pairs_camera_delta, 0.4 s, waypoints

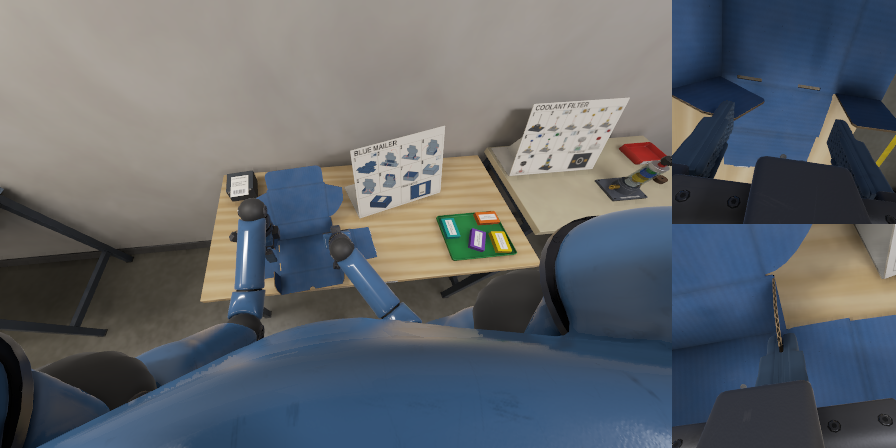R -8 34 896, -12 -19 97, 98 -16 9, 2. L -234 87 824, 1 55 83, 18 82 -55, 88. Base. Head -10 60. Camera 861, 0 -50 -87

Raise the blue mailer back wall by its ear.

R: position x=+0 y=+0 z=+0 rotation rx=+0.4 ry=+0.0 rz=+0.0 grip=+38 | L: position x=+0 y=+0 z=+0 rotation rx=-0.1 ry=+0.0 rz=+0.0 grip=-1 | base forward=+0 left=+0 turn_left=+0.0 | head pan=+0.1 tilt=+0.0
